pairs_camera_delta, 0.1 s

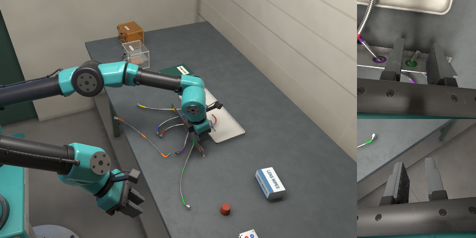R -112 229 851, 67 60 44, -3 60 -80, 26. L 89 61 1264, 20 64 74, 41 64 -65, 34. Camera 953, 4 -73 -69

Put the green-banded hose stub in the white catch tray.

R: position x=+0 y=+0 z=+0 | L: position x=-1 y=+16 z=+17 rotation rx=-0.2 ry=+0.1 rz=+0.0
